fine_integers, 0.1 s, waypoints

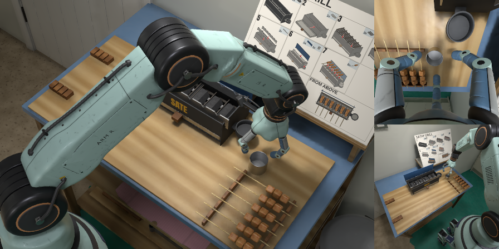R 496 -230 109, 0 14 -99, 86 -51 -7, 68, tips 0 -42 147, 36 21 146, -36 21 147. Base. Camera -260 -525 1242, 49 34 -80, 58 -82 0
49582,-22966,10936,-26266,-14814,-1104,6791,0,-4220,14692,3642,2113,14644,-3595,2085,14699,0,0,0

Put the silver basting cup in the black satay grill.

49150,-23826,7996,-26400,-14587,-1121,6754,0,-4228,14689,3647,2126,14638,-3609,2083,14693,-6,10,0
